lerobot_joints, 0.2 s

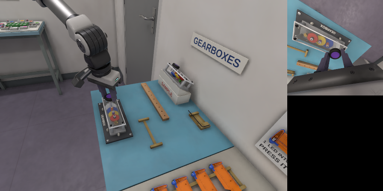R joints -26 108 106 131 97 69 73, 573 -208 83, 18 0 -98, -2 100 0, 36. Torso joints 644. Base. Camera 241 -512 444, 70 33 -63, 47 -88 5
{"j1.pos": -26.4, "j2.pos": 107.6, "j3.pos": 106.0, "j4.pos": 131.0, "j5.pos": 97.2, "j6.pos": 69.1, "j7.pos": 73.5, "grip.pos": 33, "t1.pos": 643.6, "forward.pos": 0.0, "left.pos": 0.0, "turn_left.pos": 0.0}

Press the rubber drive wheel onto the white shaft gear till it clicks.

{"j1.pos": -26.1, "j2.pos": 107.1, "j3.pos": 106.8, "j4.pos": 131.0, "j5.pos": 98.2, "j6.pos": 68.8, "j7.pos": 73.1, "grip.pos": 0, "t1.pos": 643.6, "forward.pos": 0.0, "left.pos": 0.0, "turn_left.pos": 0.0}
